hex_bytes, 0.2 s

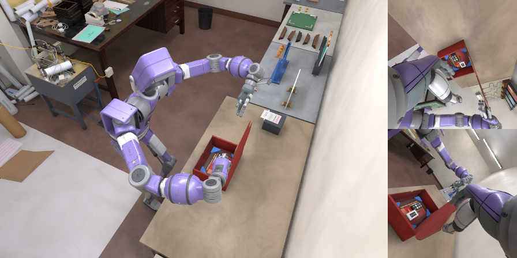R 140 986 583, 39 85 35, 7 -40 91, 61, tips 15 9 125, 24 85 126, 6 85 125, -10 40 66. L 256 957 919, -37 7 -93, 20 -97 -15, 62, tips 15 -8 125, 24 -85 126, 7 -85 125, -10 -40 66. Base. Camera 1269, 0 77 64, 100 -1 0

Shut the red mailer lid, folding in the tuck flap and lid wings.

7938058117977F76BC5C480080080080080080080080080080080080099683C8DA8028075895A7800800800800800800800800800800800800800800800
